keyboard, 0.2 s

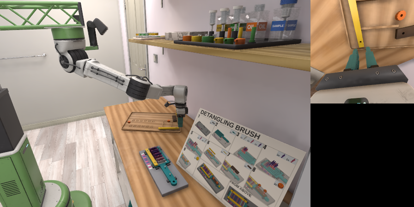R 141 573 1012, 0 100 0, 4 0 100, 24. Base. Camera 620, -1 38 92, 100 4 0

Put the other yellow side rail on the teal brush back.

> f1
